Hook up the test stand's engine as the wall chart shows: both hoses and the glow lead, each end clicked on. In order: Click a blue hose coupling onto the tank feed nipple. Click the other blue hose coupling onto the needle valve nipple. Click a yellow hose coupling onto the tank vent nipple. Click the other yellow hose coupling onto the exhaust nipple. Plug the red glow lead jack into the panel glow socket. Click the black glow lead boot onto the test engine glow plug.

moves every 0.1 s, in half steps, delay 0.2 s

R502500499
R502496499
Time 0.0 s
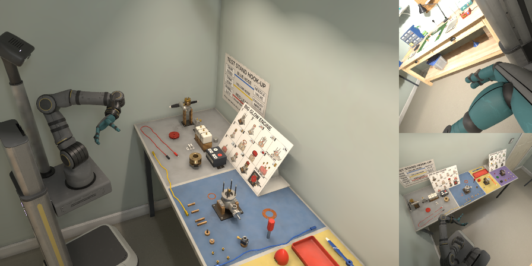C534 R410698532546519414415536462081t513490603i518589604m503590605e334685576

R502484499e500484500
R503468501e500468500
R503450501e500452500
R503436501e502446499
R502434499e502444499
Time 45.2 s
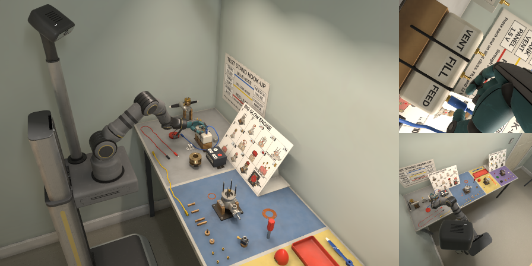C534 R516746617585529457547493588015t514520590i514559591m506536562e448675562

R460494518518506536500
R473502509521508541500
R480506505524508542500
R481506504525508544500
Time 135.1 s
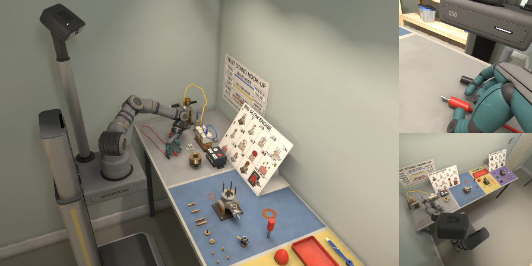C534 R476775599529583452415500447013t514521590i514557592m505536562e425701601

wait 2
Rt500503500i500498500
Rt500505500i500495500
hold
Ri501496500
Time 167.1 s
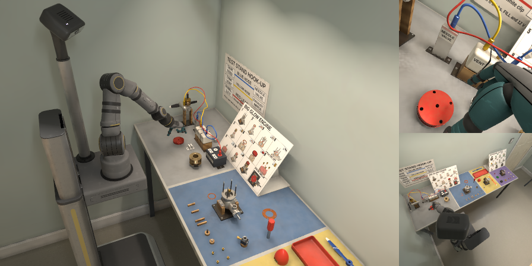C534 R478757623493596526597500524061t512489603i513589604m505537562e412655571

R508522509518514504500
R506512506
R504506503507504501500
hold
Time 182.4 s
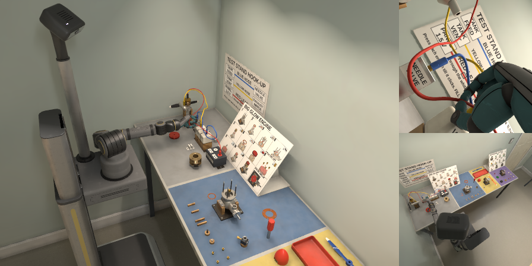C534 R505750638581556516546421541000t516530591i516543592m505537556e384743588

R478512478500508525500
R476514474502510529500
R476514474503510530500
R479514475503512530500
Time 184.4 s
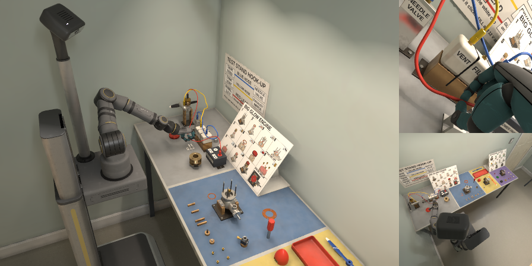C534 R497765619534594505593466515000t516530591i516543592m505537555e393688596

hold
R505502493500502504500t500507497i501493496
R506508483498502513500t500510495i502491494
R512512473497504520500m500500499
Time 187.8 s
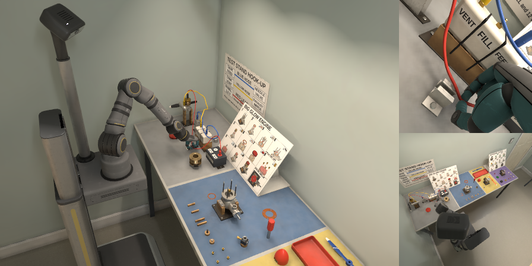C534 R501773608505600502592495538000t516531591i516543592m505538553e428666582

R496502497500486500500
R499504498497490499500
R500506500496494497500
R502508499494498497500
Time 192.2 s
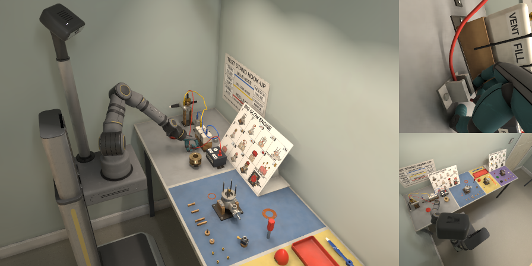C534 R502776608525591468585495553008t514526590i514555591m505537559e412681595

R501454497t500495501i500498500
R499432498t500500501
R498422497503500501500t499497500i499503500
R498426488511498503500t499492500i499510500
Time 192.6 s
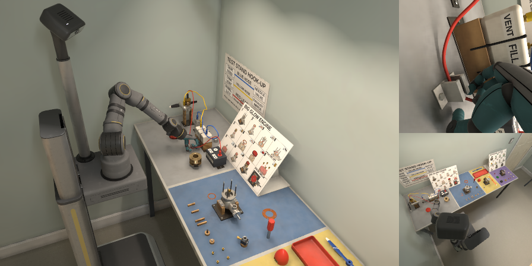C534 R502773608525591468585495553015t514519591i514558591m505537562e412678594

R495434480523494503500t499487503i499516504
R492448470533492506500t499484508i499518510
R490458466539490508500t499485512i499518513
R488464463543488508500t502482510i500514509
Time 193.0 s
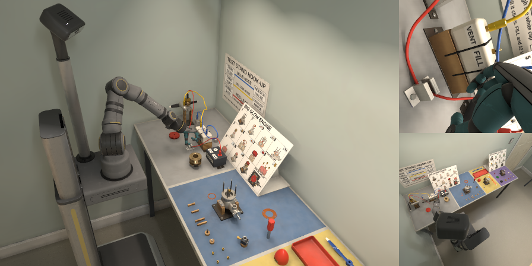C534 R501762607525593473584493554026t513513592i513566592m505537562e412668586

R488468463543488508500t501487505i501508503
R488468463546488508500t500492501i501504499
R489468465546488508500t499497499
R489468465546488508500
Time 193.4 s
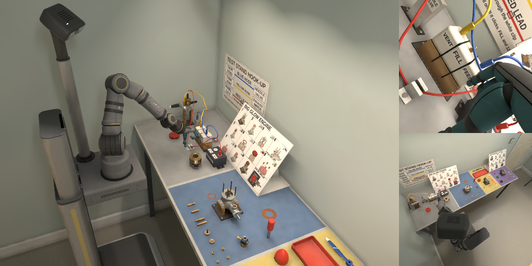C534 R499755602522598497581484556056t514493604i513586605m505537562e417657573

R489470465546488508500
R488470463544488509500
R488472463544488509500t501499500
R489472465544488509500t500499500
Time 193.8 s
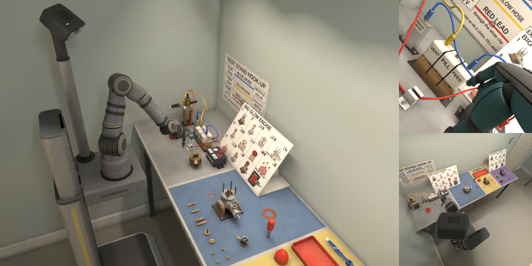C534 R497750597517596523578472556059t513490603i513586605m505537562e423651560

R489472465544488509500e531510503
R489474467542488509500
R491478471537490509500
R492482477530492508500
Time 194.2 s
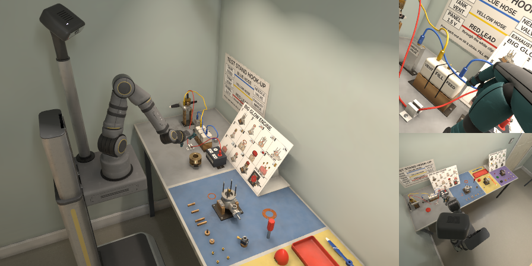C534 R495745593511587547576462553060t513489603i513586605m505537562e428651556

R495488482524494505500
R499492489
hold
hold
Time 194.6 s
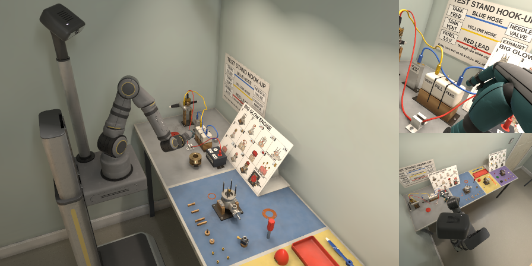C534 R493742589504578563575456549060t513489603i513586605m505537562e433653558

hold
R500500500
hold
hold
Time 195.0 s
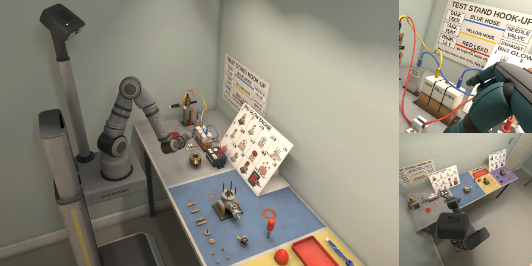C534 R493741588504576565575455549060t513489603i513586605m505537562e434654558

hold
hold
hold
hold
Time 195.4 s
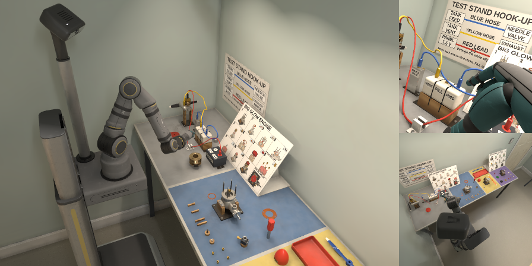C534 R493741588504576565575455549060t513489603i513586605m505537562e434654558

hold
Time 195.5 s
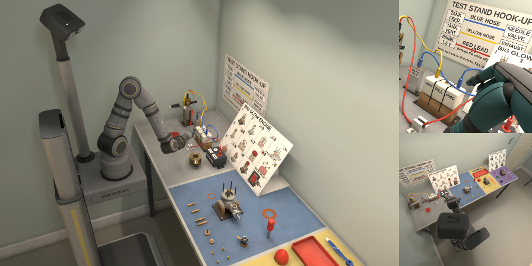C534 R493741588504576565575455549060t513489603i513586605m505537562e434654558

hold
hold
hold
hold
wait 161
done
